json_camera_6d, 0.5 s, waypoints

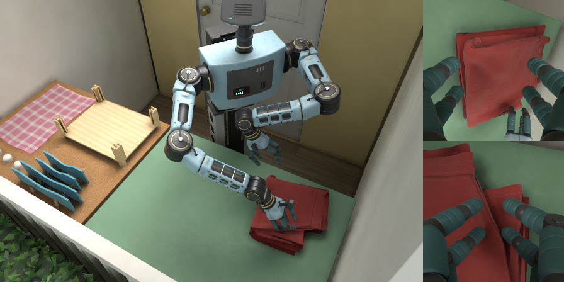R 291 308 1298, 63 65 43, -31 72 -63, 20, tips 19 -19 131, 19 18 131, -19 17 131, -19 -18 131. L 230 70 1402, 50 68 54, 81 -14 -56, 70, tips 19 43 131, 19 -43 131, -19 -43 131, -19 43 131. Base. Camera 1282, -6 -67 -74
{"right": {"position": [0.291, 0.308, 1.298], "rotation": [0.712, -0.267, -0.650, -0.306, 0.715, -0.629], "gripper": 0.020, "thumb": [0.019, -0.019, 0.131], "index": [0.019, 0.018, 0.131], "middle": [-0.019, 0.017, 0.131], "ring": [-0.019, -0.018, 0.131]}, "left": {"position": [0.230, 0.070, 1.402], "rotation": [0.307, -0.718, 0.625, 0.813, -0.144, -0.564], "gripper": 0.070, "thumb": [0.019, 0.043, 0.131], "index": [0.019, -0.043, 0.131], "middle": [-0.019, -0.043, 0.131], "ring": [-0.019, 0.043, 0.131]}, "base": [0.000, 0.000, 0.000]}

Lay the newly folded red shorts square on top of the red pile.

{"right": {"position": [0.345, 0.283, 1.276], "rotation": [0.712, -0.266, -0.650, -0.306, 0.716, -0.628], "gripper": 0.022, "thumb": [0.019, -0.019, 0.131], "index": [0.019, 0.019, 0.131], "middle": [-0.019, 0.019, 0.131], "ring": [-0.019, -0.019, 0.131]}, "left": {"position": [0.230, 0.071, 1.402], "rotation": [0.307, -0.718, 0.625, 0.813, -0.144, -0.564], "gripper": 0.070, "thumb": [0.019, 0.043, 0.131], "index": [0.019, -0.043, 0.131], "middle": [-0.019, -0.043, 0.131], "ring": [-0.019, 0.043, 0.131]}, "base": [0.000, 0.000, 0.000]}
